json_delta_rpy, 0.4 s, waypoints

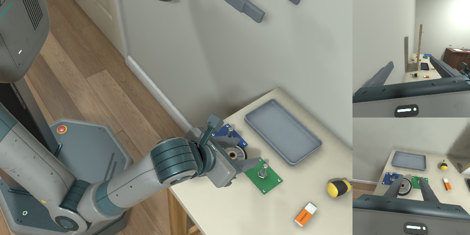R 684 -162 881, 54 55 -64, 71 -70 -1, 58. L 707 64 1129, 78 -63 -9, -61 -78 17, 128. Camera 614 -619 1619, -12 58 -81, 98 18 -1

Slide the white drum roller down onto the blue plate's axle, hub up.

{"right": {"position": {"x": -16.4, "y": 15.0, "z": -7.2}, "rotation": {"roll": -0.1, "pitch": 0.0, "yaw": -0.1}, "grip": 0.26}, "left": {"position": {"x": 0.1, "y": -0.2, "z": -0.1}}}
